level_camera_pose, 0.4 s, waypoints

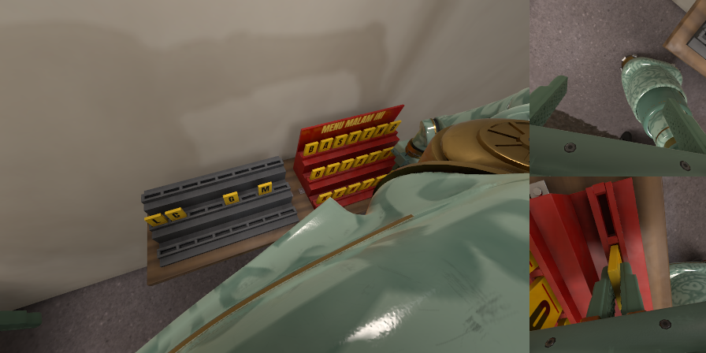R 487 592 414, 0 100 -1, 31 -1 -95, 8. L -429 393 -55, 0 100 0, 79 0 62, 110. Base. Head -38 56. Camera 1462, 0 83 56, 100 0 0
R622648354500600499531499405008 L393598236500600500579500562110 B500500500 E500500

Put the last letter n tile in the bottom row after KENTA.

R622651353499600500532500405000 E502500
